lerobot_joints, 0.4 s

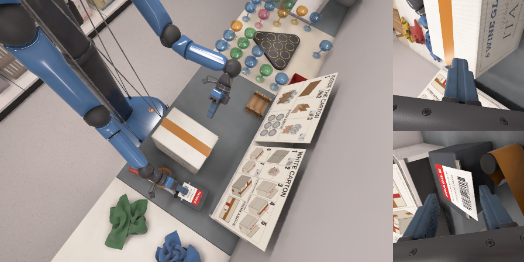R joints 22 19 47 59 -21 -158, 667 -384 95, 84 -2 -54, -54 2 -84, 58. L joints -9 38 64 47 -92 -4, 639 -36 317, -2 -74 -67, 32 63 -71, 0. Torso joints 823. Base. Camera 673 -402 1105, -7 32 -94, 90 42 7
{"right_j1.pos": 22.4, "right_j2.pos": 19.4, "right_j3.pos": 47.1, "right_j4.pos": 58.6, "right_j5.pos": -20.9, "right_j6.pos": -158.4, "right_grip.pos": 62, "left_j1.pos": -8.7, "left_j2.pos": 37.7, "left_j3.pos": 63.6, "left_j4.pos": 47.4, "left_j5.pos": -92.4, "left_j6.pos": -4.4, "left_grip.pos": 0, "t1.pos": 822.7, "forward.pos": 0.0, "left.pos": 0.0, "turn_left.pos": 0.0}

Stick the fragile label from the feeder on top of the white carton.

{"right_j1.pos": 22.4, "right_j2.pos": 19.5, "right_j3.pos": 47.0, "right_j4.pos": 58.6, "right_j5.pos": -20.8, "right_j6.pos": -158.4, "right_grip.pos": 20, "left_j1.pos": -8.7, "left_j2.pos": 37.8, "left_j3.pos": 63.4, "left_j4.pos": 47.4, "left_j5.pos": -92.3, "left_j6.pos": -4.5, "left_grip.pos": 0, "t1.pos": 822.7, "forward.pos": -0.1, "left.pos": -0.1, "turn_left.pos": 0.0}
